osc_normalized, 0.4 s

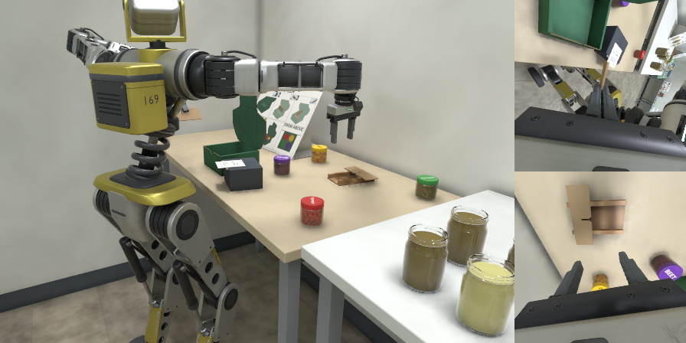R 541 -333 941, 10 4 -99, -91 41 -8, 65. L 284 166 1026, -18 -69 -70, -31 -64 71, 2. Base. Camera -670 -822 1250, 77 54 -32, 57 -82 0

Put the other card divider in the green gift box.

[0.146, -0.356, -0.314, -0.041, 0.162, -0.302, -0.18, 0.000, 0.000, 0.000, 0.000, 0.000, 0.000, 1.00, 0.000, 0.000, 0.000]
